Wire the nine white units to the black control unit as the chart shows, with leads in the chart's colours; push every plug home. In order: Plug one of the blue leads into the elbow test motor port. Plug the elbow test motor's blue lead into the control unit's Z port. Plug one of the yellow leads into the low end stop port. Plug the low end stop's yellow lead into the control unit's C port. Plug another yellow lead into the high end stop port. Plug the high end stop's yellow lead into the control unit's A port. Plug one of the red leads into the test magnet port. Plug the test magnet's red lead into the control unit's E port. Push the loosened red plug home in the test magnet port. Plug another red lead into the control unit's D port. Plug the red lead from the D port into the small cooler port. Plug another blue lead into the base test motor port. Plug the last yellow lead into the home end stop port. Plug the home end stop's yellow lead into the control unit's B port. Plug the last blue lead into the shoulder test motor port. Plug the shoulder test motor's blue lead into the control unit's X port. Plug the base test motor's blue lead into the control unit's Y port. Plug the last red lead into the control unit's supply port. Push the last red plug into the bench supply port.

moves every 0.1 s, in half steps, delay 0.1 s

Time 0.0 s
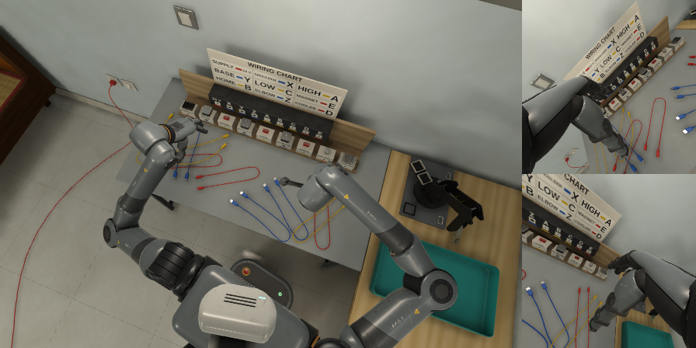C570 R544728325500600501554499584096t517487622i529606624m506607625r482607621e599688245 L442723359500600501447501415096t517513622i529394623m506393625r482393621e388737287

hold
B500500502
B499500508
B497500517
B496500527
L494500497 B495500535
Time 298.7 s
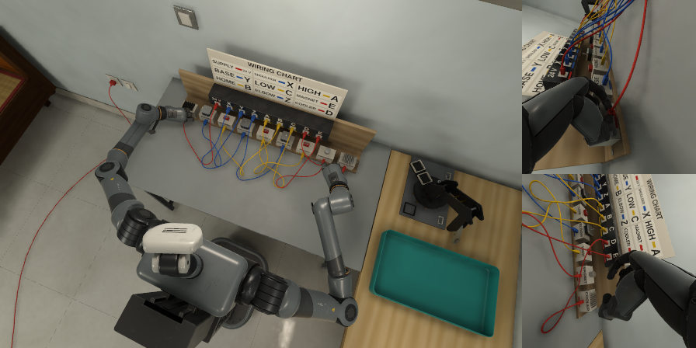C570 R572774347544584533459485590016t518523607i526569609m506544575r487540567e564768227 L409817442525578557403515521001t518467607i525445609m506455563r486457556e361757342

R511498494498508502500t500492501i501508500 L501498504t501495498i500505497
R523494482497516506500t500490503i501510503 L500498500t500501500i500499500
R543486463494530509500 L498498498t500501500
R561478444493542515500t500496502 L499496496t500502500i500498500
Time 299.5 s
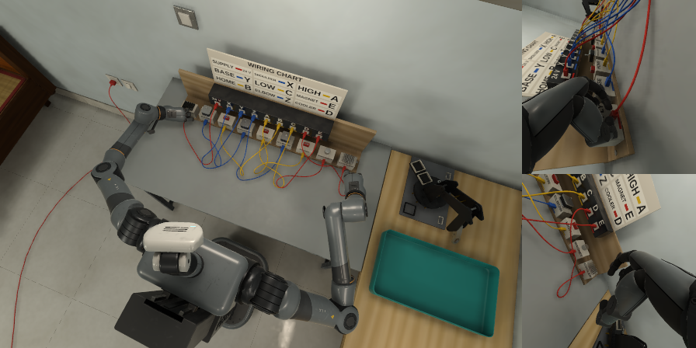C570 R590769330539591511502487599032t517513610i527579612m506544575r487540567e563767221 L409814441525578557403515521007t518471607i525441609m506455564r486457556e358755340

R580472423499556520500 L502408441498500500500t500502500m500501508r500501505
R574476428501552518500 L520406422496500499500m500500506r500501505
R559480443502540513500 L542416410496500499500r500501505
R539488464501526508500 L560430403496500499500m500500502
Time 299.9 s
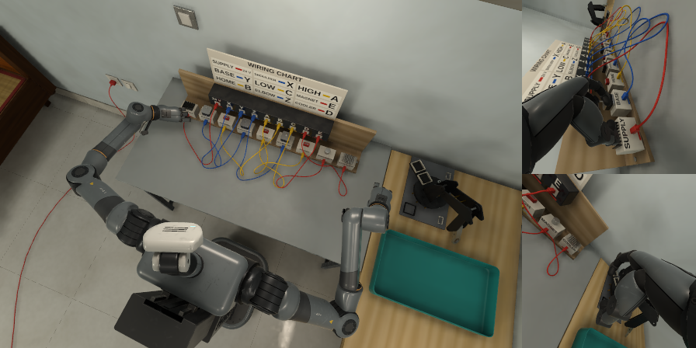C570 R608763312524597497547491588032t517513610i527580612m506544575r487540567e563766219 L410794427524579557403515520016t518476608i526432609m506456573r487459564e342735328

R519494483499514504500 L566440400494500501500
L564444403t499502500i500498500
L553456420496502499500t500508501i501492500
L541470438496502499500t500509502i501489503e498460479
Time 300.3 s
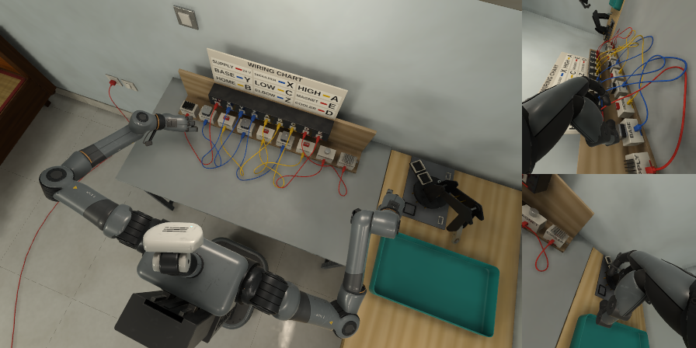C570 R611762309521598495555492583032t517513610i527580612m506544575r487540567e564765220 L424781406523580555403515519018t517477608i526430609m506456575r487459566e340715321

L533476451496502499500t500508502e489498480
L528474454e487510480
L537464439496500501500e488506478
L553450418t500501500e490500478
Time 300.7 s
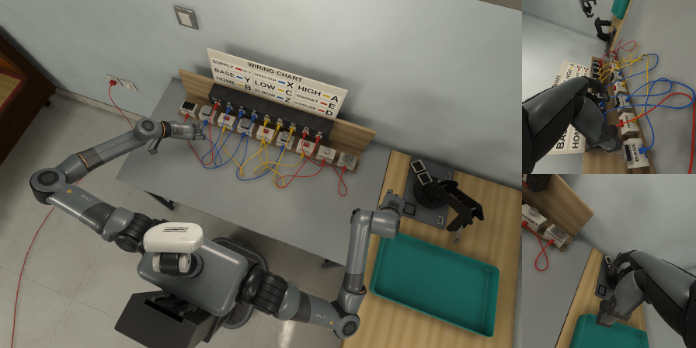C570 R611762309521598495555492583032t517513610i527580612m506544575r487540567e564765219 L432775395523582553403515519032t517487610i527420612m506456575r487459566e338715317

L561444407496500501500
L561444407496500501500
L547458427496500501500e497498495
L531472453496500499500
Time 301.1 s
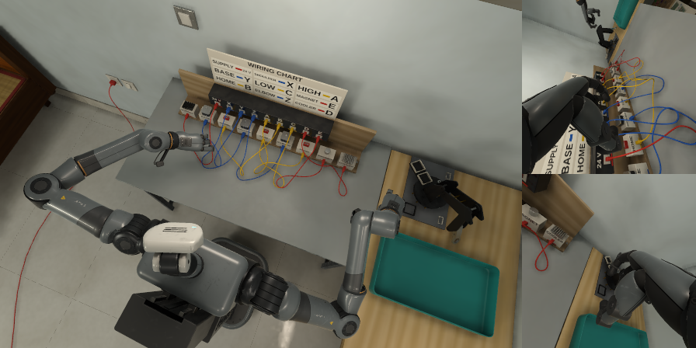C570 R611762309521598495555492583032t517513610i527580612m506544575r487540567e563765219 L445764375522583551403514519032t517487610i527420612m506456575r487459566e337714314

L516486476
L506496491
hold
hold
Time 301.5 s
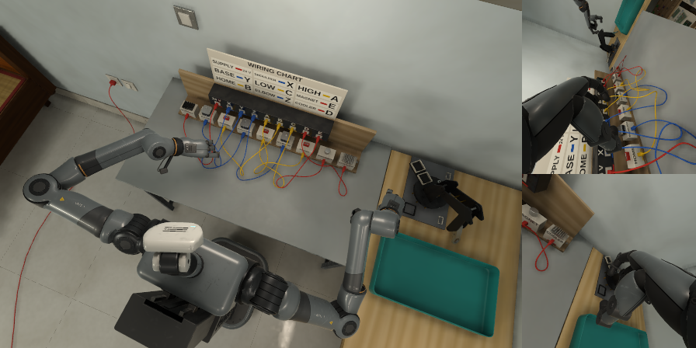C570 R611762309521598495555492583032t517513610i527580612m506544575r487540567e564765220 L448762371522584550403515518032t517487610i527420612m506456575r487459566e337714314

hold
hold
hold
hold
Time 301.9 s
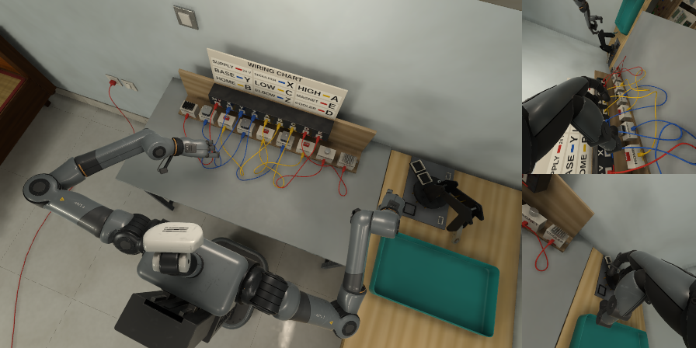C570 R611762309521598495555492583032t517513610i527580612m506544575r487540567e564765220 L448762371522584550403515518032t517487610i527420612m506456575r487459566e337714314

hold
hold
hold
hold
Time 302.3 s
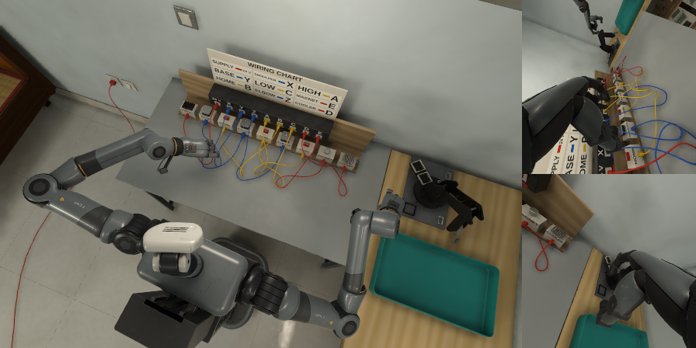C570 R611762309521598495555492583032t517513610i527580612m506544575r487540567e564765220 L448762371522584550403515518032t517487610i527420612m506456575r487459566e337714314

done
